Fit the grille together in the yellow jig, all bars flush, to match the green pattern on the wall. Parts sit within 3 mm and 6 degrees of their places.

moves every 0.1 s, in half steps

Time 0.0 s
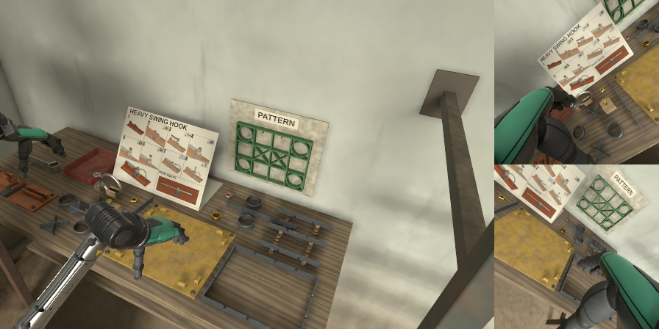C536 R455647367500600500543500590096t515488623i521606624m504606625r487607622l472604602e397643296 L364633430500600500459500409096t515512623i521394624m504394625r487393622l472396602e274594437

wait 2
Li501500500r500511501l500502501
Li502500500m501500500r500542494l502524507
Li502500500m502500500r502563467l506554496
Lr503551448l507561468
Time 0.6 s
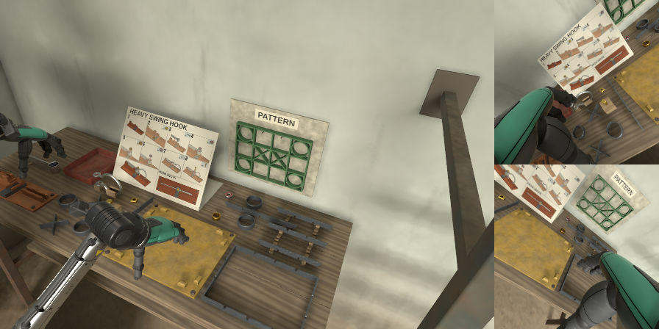C536 R455647367500600499543500590096t515488623i521606624m504606625r487607622l472604602e397643296 L364633430500600500459500409096t515512623i523395624m505394625r488438613l474423609e274594437

Lr502523457l505539455
Ll501510466
Ll500499484
Lr500500498
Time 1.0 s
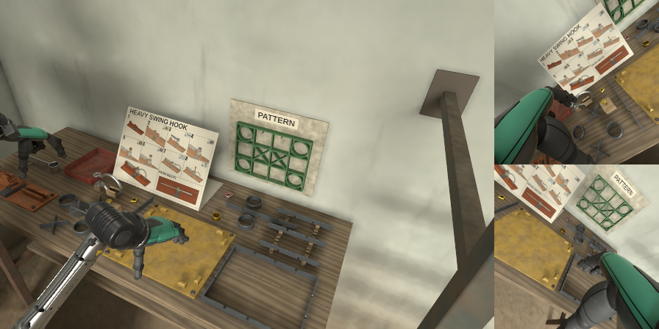C536 R455647367500600499543500590096t515488623i521606624m504606625r487607622l472604602e397643296 L364633430500600500459500409096t515512623i523394624m506394625r490460571l478461565e274594437

Lr500499496l501500496
Ri501500500r500489501l500498501
Ri502500500m501500500r500458494l502476507 Lr500500498
Ri502500500m502500500r502437467l506446496 Lr500500499
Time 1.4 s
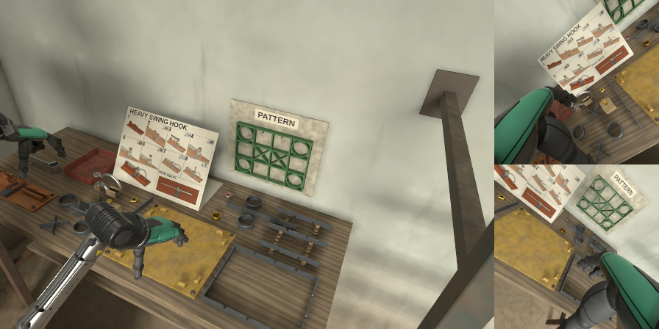C536 R455647367500600499543500590096t515488623i522605624m504606625r487599622l472602603e397643296 L364633430500600500459500409096t515512623i523394624m506394625r490460567l479461560e274594437

Rm502500500r503449447l507439468
Rr502477457l505462455
Rl501489465
Rr500500496l500500486
